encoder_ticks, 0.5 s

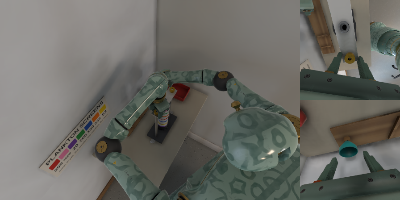R joints 89 13 -107 51 95 -45 32, 712 -98 95, 48 22 -85, -41 91 0, 72. L joints 93 14 -70 96 139 -139 -136, 463 26 290, 0 0 -100, -100 -1 0, 43. Torso joints 294. Base. Camera 116 291 1051, 46 -30 -83, -57 -82 -1
3065,2201,832,2628,3129,1538,2417,72,3102,2209,1251,3137,3629,462,500,43,294,0,0,2048

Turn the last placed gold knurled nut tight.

3065,2202,832,2628,3128,1538,2417,72,3123,2216,1223,3135,3618,505,594,43,294,0,0,2048
